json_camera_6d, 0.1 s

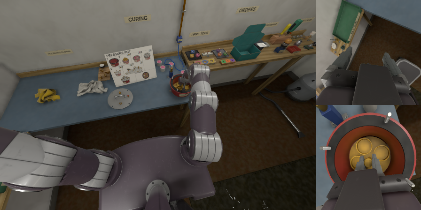R 214 -182 1043, 0 13 99, 100 1 -1, 23. L -607 160 490, -49 33 80, 79 -21 57, 94. Base. Camera 882, 0 -50 -87
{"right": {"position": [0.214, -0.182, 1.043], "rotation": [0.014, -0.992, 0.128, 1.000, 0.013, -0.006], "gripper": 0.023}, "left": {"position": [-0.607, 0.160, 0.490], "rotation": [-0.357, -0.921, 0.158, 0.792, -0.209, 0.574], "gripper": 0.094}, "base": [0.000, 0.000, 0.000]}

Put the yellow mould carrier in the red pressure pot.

{"right": {"position": [0.214, -0.180, 1.045], "rotation": [0.013, -0.992, 0.127, 1.000, 0.012, -0.006], "gripper": 0.000}, "left": {"position": [-0.607, 0.160, 0.490], "rotation": [-0.357, -0.921, 0.157, 0.792, -0.210, 0.573], "gripper": 0.094}, "base": [0.000, 0.000, 0.000]}
